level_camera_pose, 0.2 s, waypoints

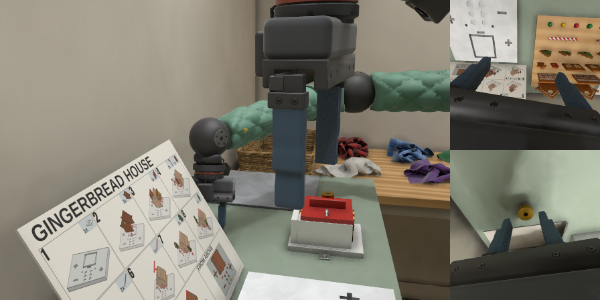R -44 407 841, -3 98 -20, 99 0 -16, 46. L 71 106 340, 0 100 0, -43 0 -90, 110. Base. Camera 453, 0 25 97, 100 2 0
R489602460497598480599500484046 L518527335500600500457500410110 B500500500

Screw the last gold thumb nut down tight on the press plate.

R489604460497598480599500484046
